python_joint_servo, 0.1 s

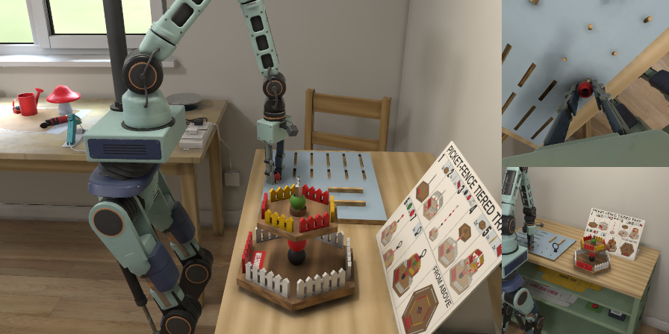R joints -15 35 -4 130 10 15 36, 382 76 38, 0 1 -100, -55 -83 -1, 31. Torso joints 399. Base. Camera 446 -1336 701, -9 91 -41, 100 9 -2
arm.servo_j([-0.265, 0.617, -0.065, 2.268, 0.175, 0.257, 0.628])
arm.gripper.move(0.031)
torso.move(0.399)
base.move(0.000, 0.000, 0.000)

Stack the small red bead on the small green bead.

arm.servo_j([-0.277, 0.548, -0.085, 2.281, 0.165, 0.313, 0.632])
arm.gripper.move(0.021)
base.move(0.000, 0.000, -0.001)
